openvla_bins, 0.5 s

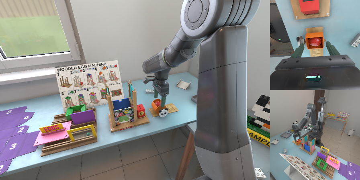R 144 61 731, 4 84 54, -28 -51 81, 80. Base. Camera 1303, -3 -84 -54

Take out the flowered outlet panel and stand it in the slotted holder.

80 80 69 128 128 128 92 128 128 128
